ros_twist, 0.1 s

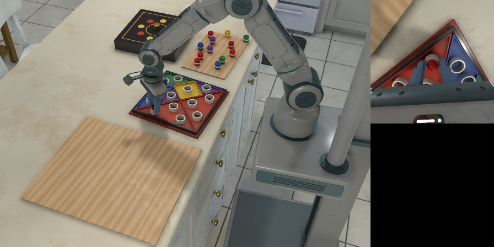R 543 57 40, 1 0 -100, 71 -71 0, 31. Base. Camera 142 1175 1096, 18 -70 -69, -97 -25 0

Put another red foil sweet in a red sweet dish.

twist: {linear: {x: 0.000, y: 0.000, z: 0.040}, angular: {x: 0.00, y: 0.00, z: 0.00}}
gripper: {position: 0.038}
cmd_vel: {linear: {x: 0.000, y: 0.000}, angular: {z: 0.00}}
